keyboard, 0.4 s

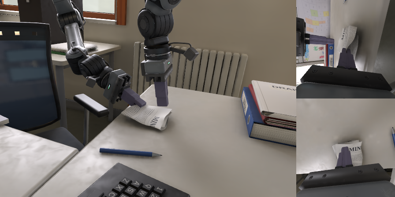R 56 226 570, 18 98 2, -29 7 -95, 0. L -6 262 620, 78 37 -50, -31 93 20, 2. Base. Camera 291, 3 36 93, 100 -7 0

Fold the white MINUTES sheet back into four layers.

R> d11 f3 w3 i1 j2 L> a6 s27 e1 x2
